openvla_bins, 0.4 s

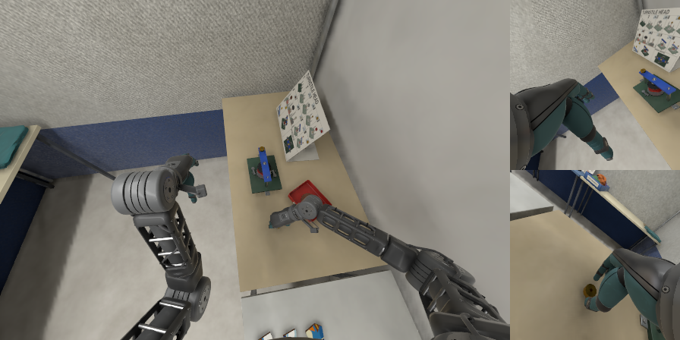R 106 256 790, -1 45 89, -98 17 -9, 25, tips 15 20 124, 15 75 126, 6 44 74, -10 40 66. L -182 31 508, 0 46 89, 15 88 -45, 96, tips 15 12 123, 21 -106 124, 4 -106 125, -13 -107 122. Base. Head -9 63. Camera 846, 0 -46 -89

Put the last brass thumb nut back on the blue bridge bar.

128 131 134 128 128 128 65 128 128 128 128 128 128 128 128 128 128 128 128 128 128 128 128 128 128 255 128 128 128 128 128 128 128 128 128 128 128 128 128 128 128 128 128
